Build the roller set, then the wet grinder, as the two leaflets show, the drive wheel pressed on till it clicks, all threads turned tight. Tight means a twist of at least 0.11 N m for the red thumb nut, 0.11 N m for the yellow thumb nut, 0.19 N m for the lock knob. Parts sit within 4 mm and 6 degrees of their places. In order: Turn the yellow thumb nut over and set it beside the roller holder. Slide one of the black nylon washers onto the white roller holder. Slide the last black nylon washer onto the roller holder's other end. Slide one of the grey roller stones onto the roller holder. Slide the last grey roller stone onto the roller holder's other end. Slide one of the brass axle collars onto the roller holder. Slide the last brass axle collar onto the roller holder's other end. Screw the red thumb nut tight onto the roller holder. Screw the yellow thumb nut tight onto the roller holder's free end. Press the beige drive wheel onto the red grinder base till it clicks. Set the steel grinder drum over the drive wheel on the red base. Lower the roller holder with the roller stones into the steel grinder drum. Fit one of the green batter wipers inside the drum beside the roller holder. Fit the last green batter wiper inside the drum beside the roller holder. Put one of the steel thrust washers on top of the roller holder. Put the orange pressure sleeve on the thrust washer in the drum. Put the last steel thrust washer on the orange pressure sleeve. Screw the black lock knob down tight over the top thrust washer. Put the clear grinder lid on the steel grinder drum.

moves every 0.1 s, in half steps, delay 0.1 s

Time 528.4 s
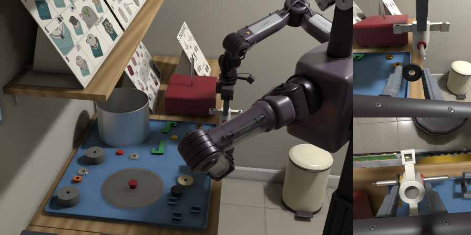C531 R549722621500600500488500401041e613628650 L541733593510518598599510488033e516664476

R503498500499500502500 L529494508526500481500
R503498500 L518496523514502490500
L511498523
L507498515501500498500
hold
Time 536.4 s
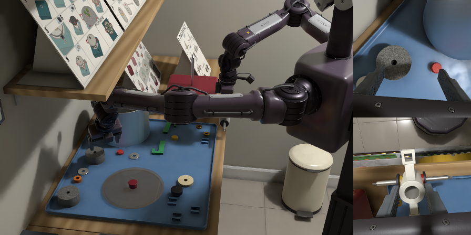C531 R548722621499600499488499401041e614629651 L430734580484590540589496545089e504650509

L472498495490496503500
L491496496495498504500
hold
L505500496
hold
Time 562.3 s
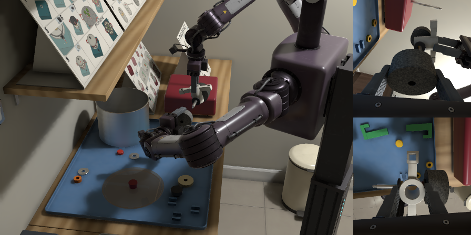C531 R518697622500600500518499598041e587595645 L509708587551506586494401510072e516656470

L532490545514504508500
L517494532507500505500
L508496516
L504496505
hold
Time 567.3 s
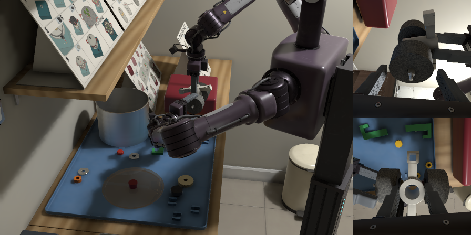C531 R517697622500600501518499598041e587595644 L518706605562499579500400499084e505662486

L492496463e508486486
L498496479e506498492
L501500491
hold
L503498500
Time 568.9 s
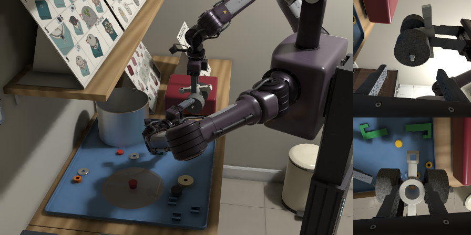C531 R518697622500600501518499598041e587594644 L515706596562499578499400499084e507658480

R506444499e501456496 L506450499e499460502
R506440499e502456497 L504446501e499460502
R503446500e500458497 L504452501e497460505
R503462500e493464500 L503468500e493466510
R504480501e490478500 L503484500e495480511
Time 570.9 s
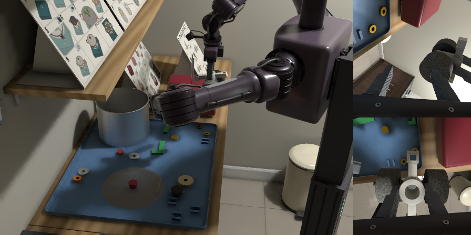C531 R533687632500600501518499598041e598583661 L520705604558538572499412547064e502638489

R573520539e550546568 L521558529440476511500
R571518541e555548561 L521556529442474513500
R570518540e558552556 L522556528444470514500
R563516532e554550545 L520556527446468518500
R552512527e548534529 L520552527447466519500
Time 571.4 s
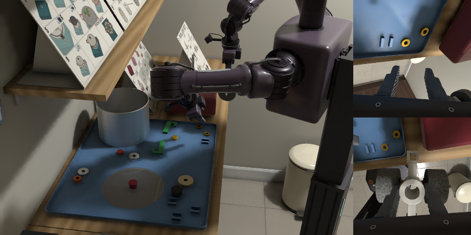C531 R553696645500600500518500598041e613596680 L526724614537581546487456589042e495633514

R536506518e534516514 L519552526451464521500
R523500509e518506506 L518552523454464524500
R510496500e506500502 L517544522461466524500
Re498498499 L514534518468472521500
L511522508477480515500
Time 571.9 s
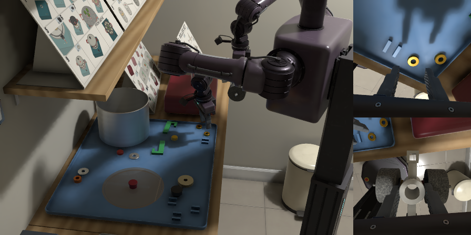C531 R562699650500600500518500598041e622601684 L530737621511598514464491593042e500634553

L508512503487488511500
L503506500
R501492496
L501498496500500500500
hold
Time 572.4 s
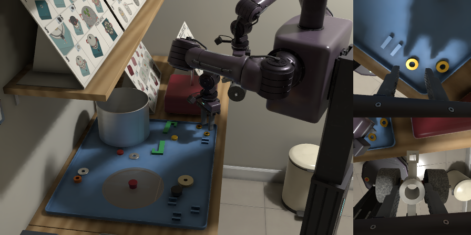C531 R562699650500600500518500598041e621601684 L532742624500600500452500588042e506636564

hold
hold
R501492496 L501498496
R499492492 L499498494
hold
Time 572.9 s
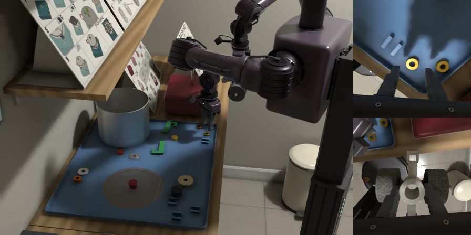C531 R562699650500600500518500598041e622601684 L532742624500600499452500588042e507636564

R501492496500500500500
L501498496
hold
hold
hold
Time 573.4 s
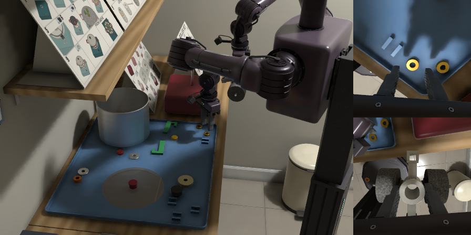C531 R562699650500600500518500598041e621601684 L531742623500600500452500588042e506636564

L501504496
L502512497
L503524500
L501534498
L501532498e509514511
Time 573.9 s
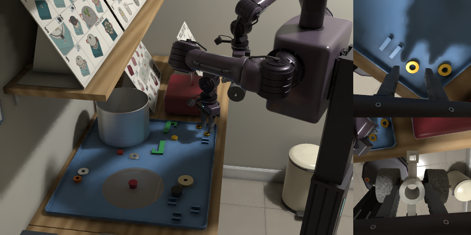C531 R562699650500600500518500598041e621601684 L532746624500600499452501588042e507638565

L501526498e509510511
L502516497e505510506
L501508496500500500460e501510498
L500500497502500501460e500506497
L501498496502500501460e500502500
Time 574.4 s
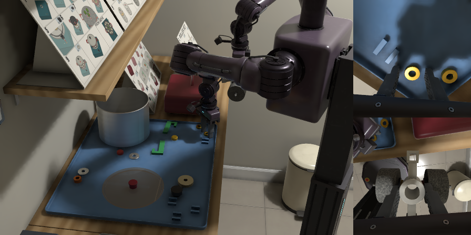C531 R562699650500600500518500598041e621601684 L532752624500600500452500588042e508641566

L502498497e502498501
L501498498500500500469
hold
hold
hold
hold
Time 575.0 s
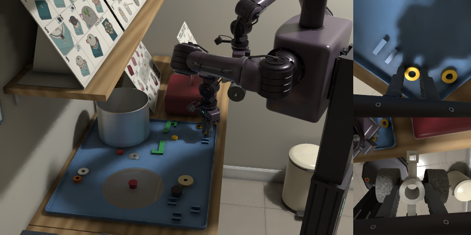C531 R562699650500600500518500598041e621601684 L532752624500600500452500588025e508641566

hold
L501488496
L499474494503504500500
L497456490510512497500
L493444485517522497500
L488450479526536499500
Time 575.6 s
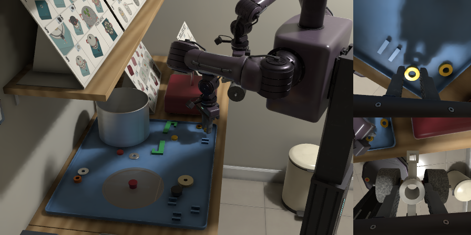C531 R562699650500600500518500598041e621601684 L531745623501600505458496591025e506637563

R500492493 L487462474532548500500
R496494492 L485472472537552504500e466472410
R488496489500500503500 L484476471540554506500
R476496483499498504500 L484476471541554512500e475502384
R464498474498498506500 L484476471543552516500e482524370
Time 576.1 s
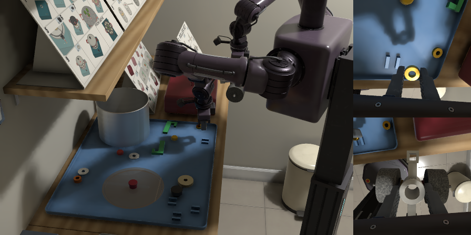C531 R560699649499600500518500598041e620601684 L527736616506593535504465594025e496629539

R453500466500496507500 L483476468543550519500e494540363
R445502463500496510500 L483476468544550521500
R442502461499496512500 L482476467543548526500
R443502462499496512500 L483474468544544531500
R444502465500496510500e446500479 L484472471546540532500e543558381
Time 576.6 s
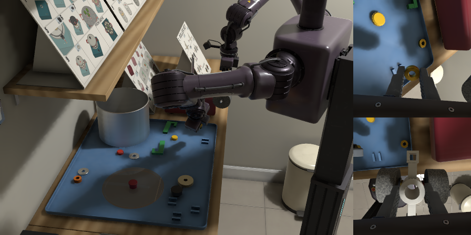C531 R545702639490599499514502599041e608601681 L522729608512575565552439560025e496635504

R444502465500496510500e447500477 L485472470546538535500e550558391
R445500463499496512500e450504477 L481476464545536540500e542526420
R445500463497496510500e453508479 L483472468547532541500e538516443
R446502466497496510500e453510479 L483472468546528542500e532516454
R447502467499496512500e456510476 L485472470548524544500e525508469
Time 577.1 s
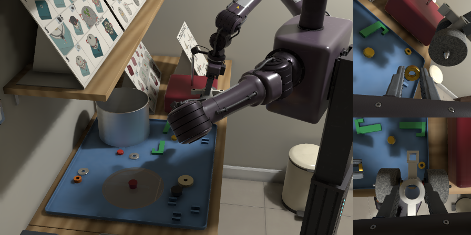C531 R529704629481598498510504599041e594602675 L517722599515546587585449512025e509644478

R454500472500498510500e462508478 L485472470546520545500
R461498475499498509500e470508481 L486472471546516545500e514514488
R476496483500498507500e479506485 L491476481541512542500
R489494492e487504491 L497480498534508534500
R497492498e493502495 L502486518523504523500
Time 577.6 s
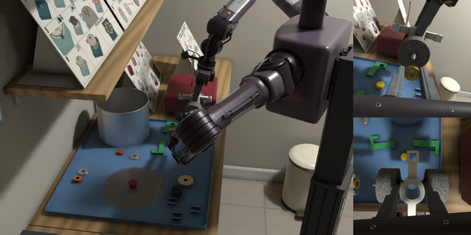C531 R517706622474596497508505600041e585604670 L512715592517514597598490484025e514647472

R502492501499500502500e498502499 L505494528512502511500
L507496525505500503500
L508498516
L505498506
hold
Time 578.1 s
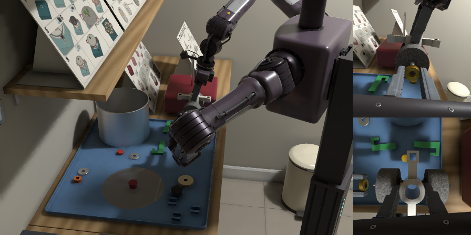C531 R517706622473596497508505600041e584605670 L513714598518507598598499482025e511651477

hold
hold
hold
hold
R506494502 L506498502
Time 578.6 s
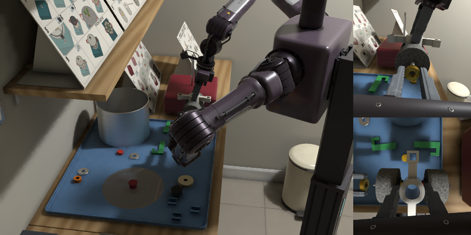C531 R517706622473596497508505600041e584605670 L512714598518507598598499482025e511651477

R507494505 L508498503
hold
R504492501 L503498502
hold
L503498500
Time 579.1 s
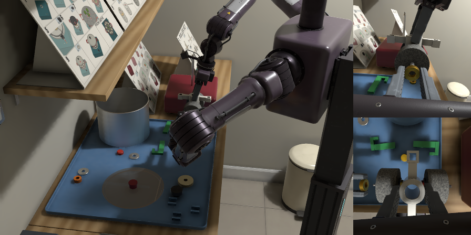C531 R517706623473596497508505600041e584605670 L513714598518507598598499482025e511651478

hold
hold
L503498502
L504498505
L507500507
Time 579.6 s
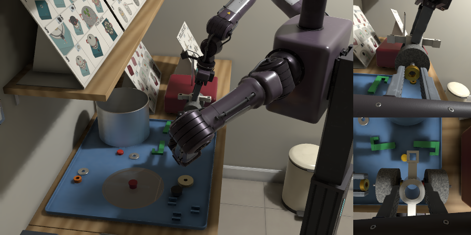C531 R517706622473596497508505600041e584605670 L513714598518507598598499482025e511651478

L507502510499500502500
L505500511
L505498511
L506498512
L508500513
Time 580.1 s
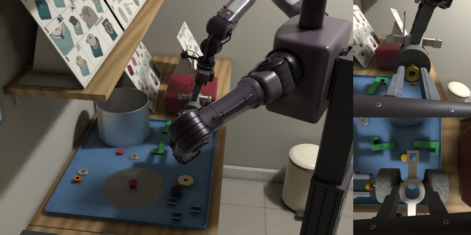C531 R517706622473596497508505600041e584605670 L513715601518508598598500482025e510652480

L507500515
L506500516
L506498516
L506498512
L506500509
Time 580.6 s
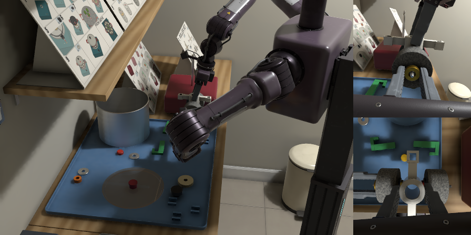C531 R517706622473596497508505600041e584605670 L514715605518508598598500482025e508654483

hold
hold
hold
hold
hold
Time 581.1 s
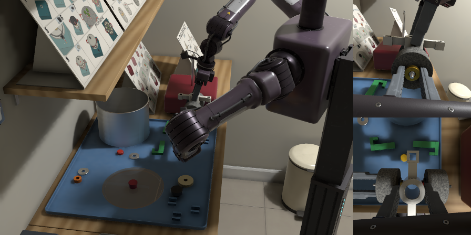C531 R517706623473596497508505600041e584605670 L514715606518508598598500482025e508654483

hold
hold
L503498500
L504498498500500500512
hold
R504492501499500502500
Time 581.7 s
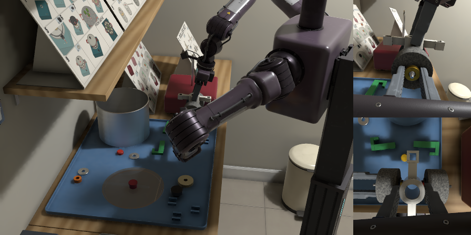C531 R517706622473596497508505600041e584605670 L514715606518508598598500482025e508654483

hold
hold
hold
hold
L501496491
L502496484498500496500
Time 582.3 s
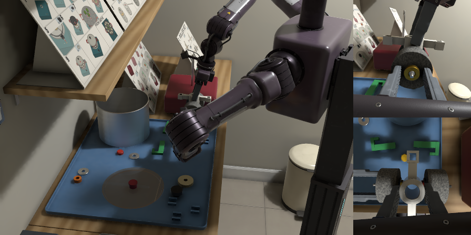C531 R517706622473596497508506600041e585605670 L514715606518508598598499482037e508654483

L501498481492498487500
L500500483483496476500
R508492503499508502500 L504500501474494464500
R514490508499522502500 L510502520468492452500
R526490516500540500500 L512502531464488447500
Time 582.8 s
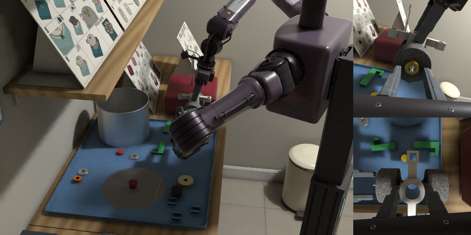C531 R517706623473596497510506599041e585605670 L514715603517516597597479486037e510651479

R535488523500558500500e501494496 L514502535462484446505
R542486527500572500500e501494496 L514504535461480448500
R546484525499580502500e498496496 L516502536461478448500e474494536
R547482524498586503500e500498497 L518502537463476449500e473492545
R544482524497588505500e500494497 L519502538464472450500e468496551
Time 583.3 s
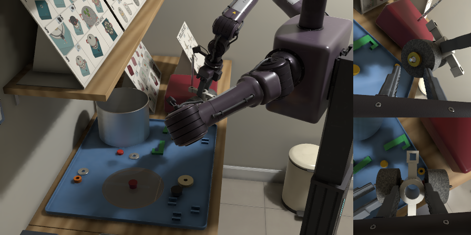C531 R527705630477596514563503578041e585604670 L516717611516541590573434517041e506649483

R543484526497586505500e502482487 L519504538463468452500
R547484526498586503500e505468479 L521506537462466453500
R554484528499588502500e507470483 L514510535462464453500
R554484528502586501500e509470484 L513514534462462456500
R554484528501586498500e512482494 L513520534465458460500
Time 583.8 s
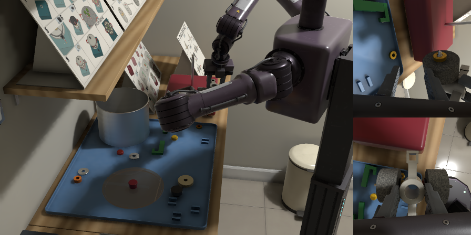C531 R539703638494596526600505505041e586598667 L519719621515562577526423558042e499648498

R553484525500586500500e517488500 L512528531463454462500
R551486524502586501500e521488505 L512530531465452463500
R553486523500586500500e524500517 L514530532466452466500
R551484522500586500500e533502523 L512532531466450468500
R549486520500584500500e536496518 L514532529466446471500
